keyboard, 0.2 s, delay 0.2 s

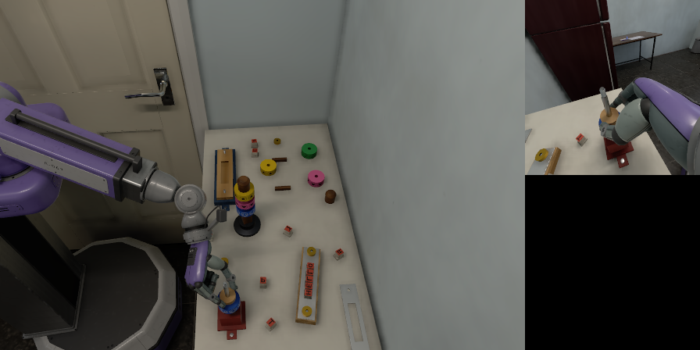R -96 853 357, 63 69 -35, -49 0 -87, 12, tips 17 24 122, 15 70 123, 7 32 73, -8 29 66, -17 31 59. Base. Camera 982, -1 77 64, 100 2 0

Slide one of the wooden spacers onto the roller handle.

> x12
